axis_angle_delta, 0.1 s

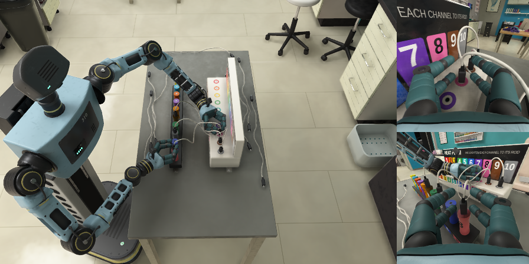R 375 195 142, 42 90 -10, 91 -42 -3, 24, tips 18 -20 131, 19 20 131, -19 20 131, -19 -20 131. L 537 368 127, 74 -66 -10, -66 -75 5, 29, tips 18 23 131, 19 -22 131, -19 -22 131, -19 22 131. Base. Camera 728 -473 1306, -19 55 -82, 94 33 0

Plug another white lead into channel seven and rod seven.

right position: -0.5 -1.1 0.3; gripper: 2.3; thumb: 0.0 0.1 0.0; index: 0.0 0.0 0.0; middle: 0.0 0.0 0.0; ring: 0.0 0.0 0.0
left position: -1.8 1.6 0.7; rotation: 0.69 0.66 -0.31 0.8; gripper: 2.9; thumb: 0.0 0.1 0.0; index: 0.0 0.0 0.0; middle: 0.0 0.0 0.0; ring: 0.0 0.0 0.0
base: 0.0 0.0 0.0
